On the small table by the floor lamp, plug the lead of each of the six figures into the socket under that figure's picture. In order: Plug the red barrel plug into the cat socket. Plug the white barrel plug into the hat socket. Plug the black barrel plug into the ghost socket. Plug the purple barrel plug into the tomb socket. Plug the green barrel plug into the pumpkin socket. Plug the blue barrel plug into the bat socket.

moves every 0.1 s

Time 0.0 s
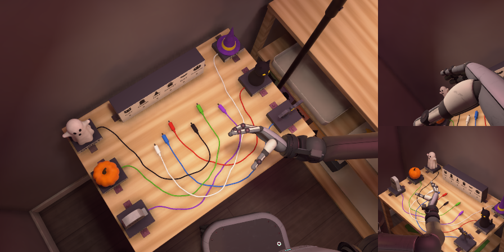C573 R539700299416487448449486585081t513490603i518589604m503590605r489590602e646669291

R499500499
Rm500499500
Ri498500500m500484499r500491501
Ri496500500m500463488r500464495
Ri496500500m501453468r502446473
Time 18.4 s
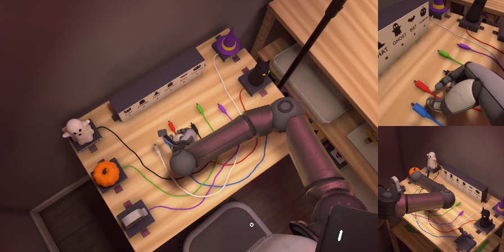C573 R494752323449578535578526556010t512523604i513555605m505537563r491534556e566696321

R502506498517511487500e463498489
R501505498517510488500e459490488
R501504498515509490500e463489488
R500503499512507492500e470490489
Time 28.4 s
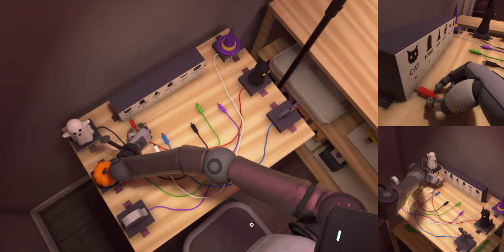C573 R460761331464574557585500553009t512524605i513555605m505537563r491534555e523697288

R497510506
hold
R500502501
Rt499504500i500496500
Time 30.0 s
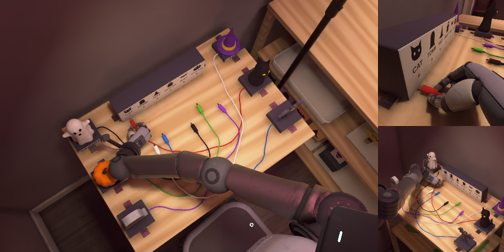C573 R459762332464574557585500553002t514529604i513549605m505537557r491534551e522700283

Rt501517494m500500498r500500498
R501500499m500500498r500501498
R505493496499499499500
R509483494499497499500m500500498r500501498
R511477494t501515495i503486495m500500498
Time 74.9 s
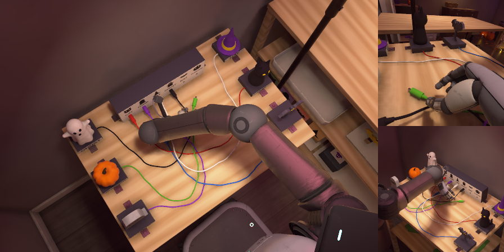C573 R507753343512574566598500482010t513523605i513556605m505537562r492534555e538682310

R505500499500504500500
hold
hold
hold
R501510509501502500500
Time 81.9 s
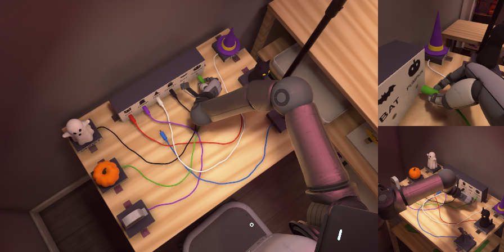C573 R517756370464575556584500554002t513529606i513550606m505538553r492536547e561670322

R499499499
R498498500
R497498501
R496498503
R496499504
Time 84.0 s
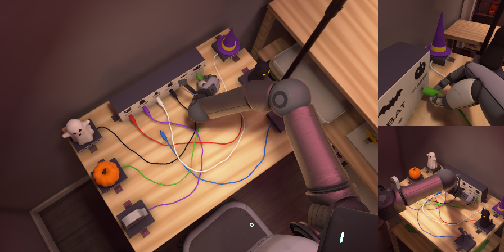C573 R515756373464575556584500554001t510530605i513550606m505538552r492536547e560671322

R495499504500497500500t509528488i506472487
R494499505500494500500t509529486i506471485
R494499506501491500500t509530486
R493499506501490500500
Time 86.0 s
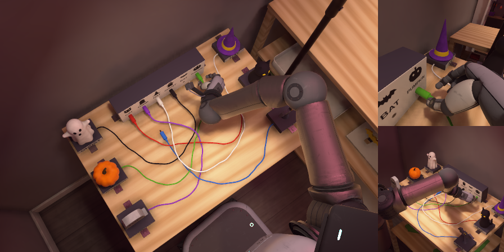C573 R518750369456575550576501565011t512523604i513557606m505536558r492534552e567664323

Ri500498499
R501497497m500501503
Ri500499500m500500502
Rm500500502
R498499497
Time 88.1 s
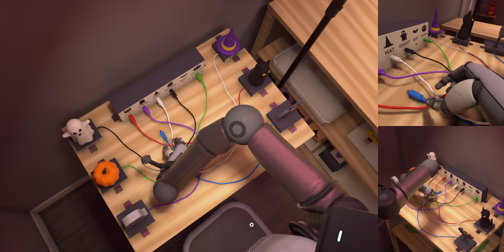C573 R490753315461575553581500559010t512523605i513555606m505536562r492534555e534673307

hold
R496510508500503500500
R491521516500506500500
R489527519500506500500
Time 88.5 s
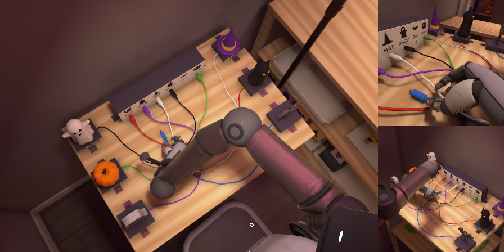C573 R488758319464575555583500556010t512523605i513555606m505536562r492534555e533676306

R490523515
R495514509
R498506504
hold
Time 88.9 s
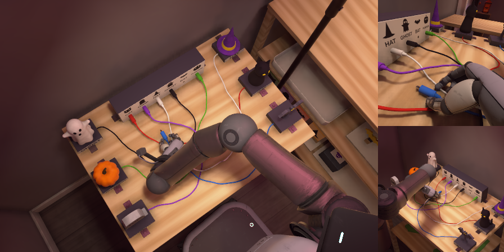C573 R486762322465575556584500554009t513523605i513554605m505536562r492534555e532681305

Rt499504500i500496500
Rt499505500i500495500
Rt499505500i500494500
Rt499506500i501494500
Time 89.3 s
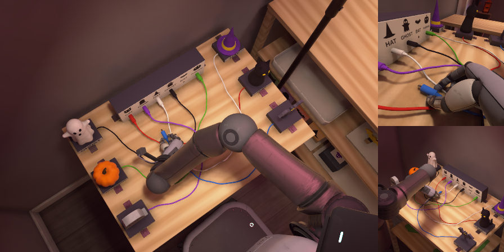C573 R486762322465575556584500554005t514526605i513551606m505536562r492534555e532681305

Rt499501500i501494500
Rt499507498i501493498
Rt500515496i502486495m500500498r500501498
Rt500521493i503480492m500500497r500500497
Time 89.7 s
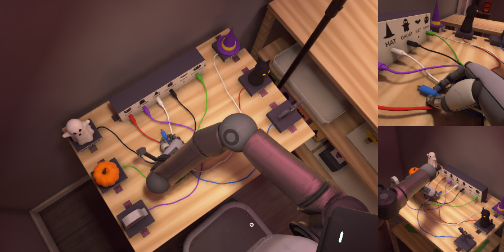C573 R486762322464575556584500554003t514527605i513548606m505536561r492534554e532681305

Rt501521493
Ri503481492m500500497r500500498
Ri502480491m500500497r500500498
Rt500521492r500500498
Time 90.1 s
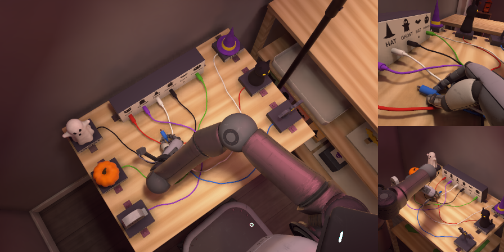C573 R486762322464575556584500554002t514527605i513548606m506536557r492534551e532681305

Rm500500497r500500498
R500502499
R500500499m500500497r500500498
R502490502
R506479507
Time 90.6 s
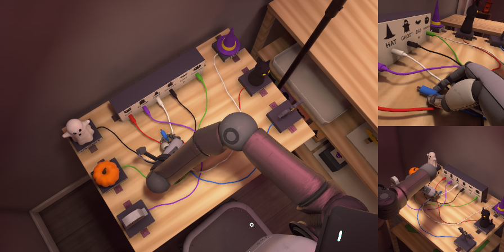C573 R486761323465575555584500554002t513528605i513548606m506536554r492534549e532681305

R515470518t501518494i503483493m500501499r500501499
R525468529t501513496i502488496
R534475538t501511497i502490497
R538483543499500499500r500501499
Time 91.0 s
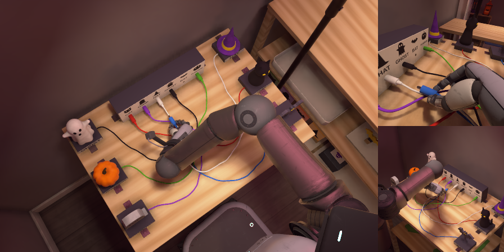C573 R495751333464575555584500554003t513527605i513549606m506537553r492535548e540671312

R538493546i502489496
R537500547499499499500
R531508549
R524513549
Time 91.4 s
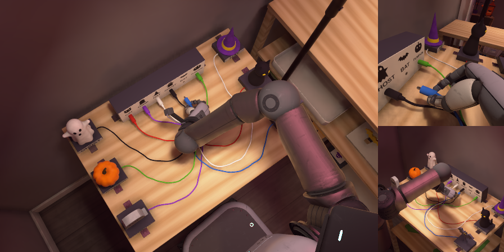C573 R507752350465576554583500555003t512527605i514548606m506537553r492536547e553667319

R511515542
R501512531t501513496i501489496
R496507517t501512497
hold
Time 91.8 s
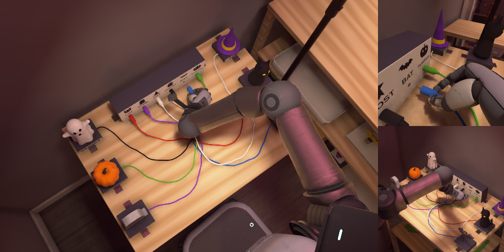C573 R508756361465576554583500555003t512527605i513548606m506537553r492536547e555670320

hold
hold
R496499502
R493499506501501501500
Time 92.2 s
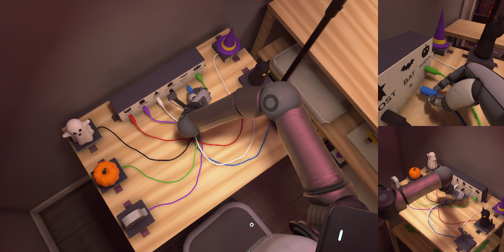C573 R507756362465576554584500555003t512527606i513548606m506537553r492536547e554671320

R492499507
R494500507
R496499505500500500500
R497499504
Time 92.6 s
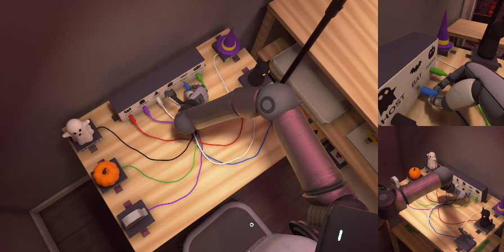C573 R505756364465576555584500554003t512527605i513548606m506537553r492536547e553672319

R497498503t501513496
Rt502515495i502487495
Rt503517495i503485495
Rt504518494i503483494r500501500
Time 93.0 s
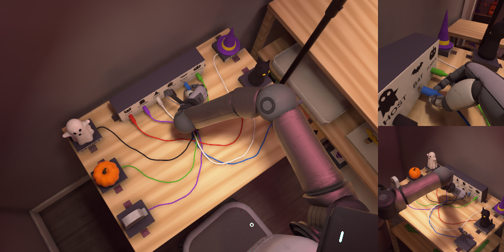C573 R505756364465576554584500554002t511528605i514549606m506537553r492536547e553672319

Rt504519493i503481492
Rt504520492i503479491
hold
hold
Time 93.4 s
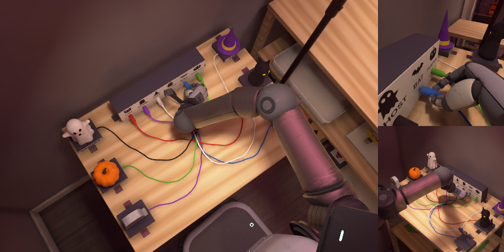C573 R505756365465576555584500554002t511529605i515549606m506537553r492536547e553672319

hold
R499500500
R498500501
R497500501
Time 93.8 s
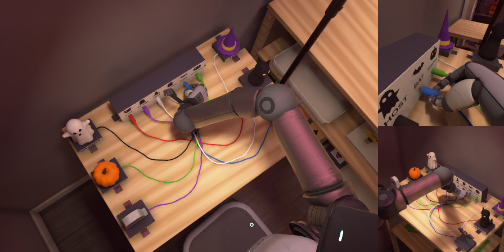C573 R505756365465576555584500554002t511529605i514549606m506537553r492536547e553672319

R497500502t506520493i503480492
R496500502
R496500503
hold
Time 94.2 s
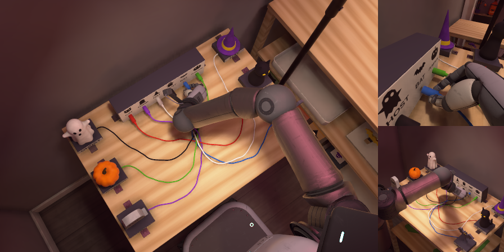C573 R504756365465576555584500554002t511529605i513549606m506537553r492536547e552673319

hold
hold
R496500503500497500500t507526488i506473486
R495500504500494500500t507528487i506471485
R494499505500491500500
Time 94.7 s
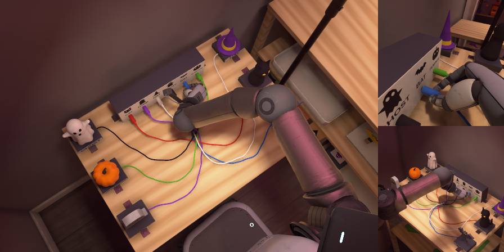C573 R504756365464576554583500556001t511529605i513549606m506537553r492536547e553673319

R493500505501490500500t507528487
R493500505501491500500
R492499506501493501500
R492499506500496501500
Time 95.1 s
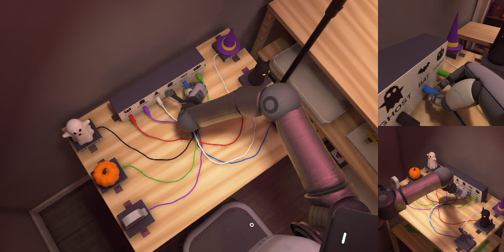C573 R504756366459576550577499564002t513529605i513549606m506537553r492536547e554672320

R492500505t505528487
Rt504528487
hold
hold
R497501500t505525489i506473487
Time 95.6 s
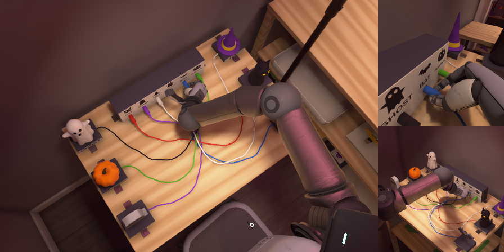C573 R503756366458576549576500565001t511530604i513549606m506537553r492536547e554671320

R501501497t504519493i504479491
R502500496t501507498i501493498
R501499496t499499500i500501500
R501498496t499498500i500502500
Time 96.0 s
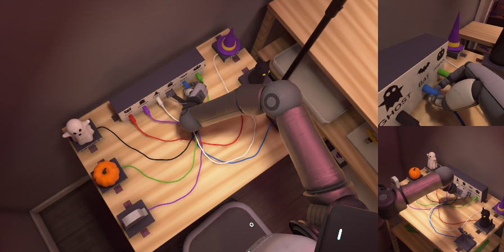C573 R504756365457576549576500565004t512528605i513552607m506537553r492536547e555670320

R502497496t499497500i500502500
R503494495t499496499i499503499
R504491494t500495500i499505499m500500502r500498504
R507485490t501497500i500503499m500499506r500499504e512489503
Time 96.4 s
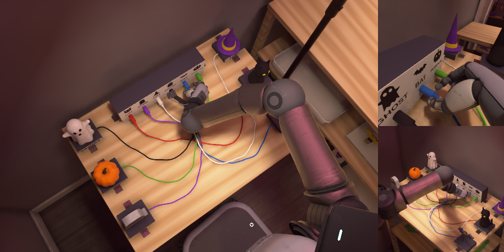C573 R505754364457576549576500565010t511524604i512556606m506537554r492535549e556669320

R511479486m500499504r500499504
R515470479t501495500i500505500r500499504
R518463473m500499503r500499504
R518459468
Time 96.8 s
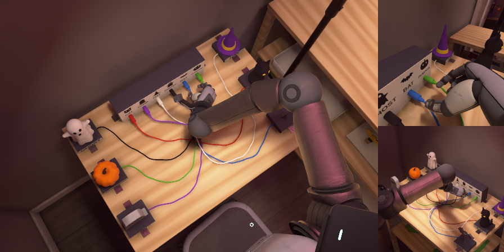C573 R510744357457576549576500566016t512519605i512560606m506536559r492534554e563661321

R517459467m500499503r500500502
R514465471m500500502
R511473477
R506484486
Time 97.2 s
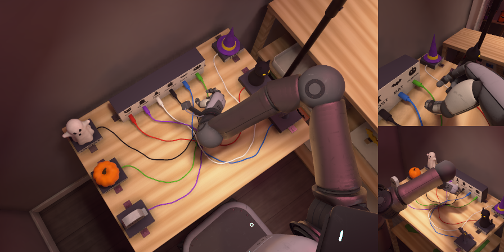C573 R515732347457576549576500566017t512518605i512561606m506535561r492534555e570652320

R502492493m500501501
hold
hold
hold
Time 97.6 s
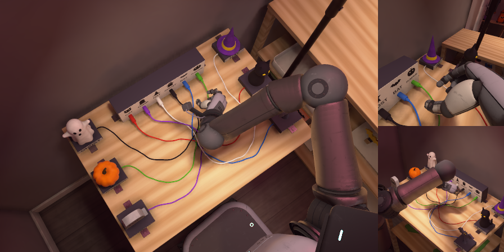C573 R516731347457576549576500565018t512518605i512561606m506536562r492534555e571650320

hold
hold
hold
hold
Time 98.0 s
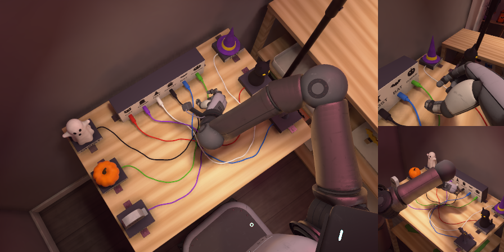C573 R516731347457576549576500565018t512518605i512561606m506536562r492534555e570650320

hold
hold
hold
hold
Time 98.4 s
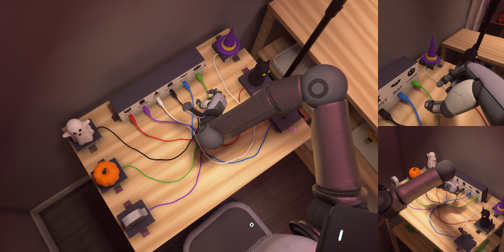C573 R516731347457576549576500565018t512518605i512561606m506536562r492534555e570650320

done
